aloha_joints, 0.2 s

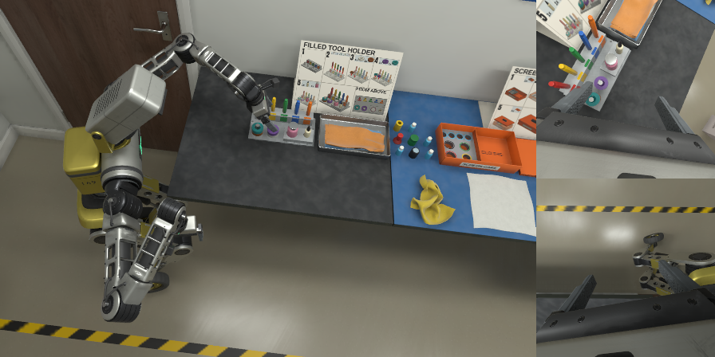R joints 114 95 -75 142 121 -115 -33, 208 -326 182, 0 0 -100, -100 7 0, 110. L joints 112 23 -95 81 -95 80 57, 580 81 225, 50 -2 -87, -4 -100 0, 110. Torso joints 305. Base. Camera 317 -815 1387, 15 48 -87, 98 -20 6
[1.963, 0.394, -1.658, 1.412, -1.658, 1.402, 0.991, 1.00, 1.984, 1.666, -1.301, 2.470, 2.116, -2.005, -0.581, 1.00, 0.305, 0.000, 0.000, 0.000]

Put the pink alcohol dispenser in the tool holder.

done
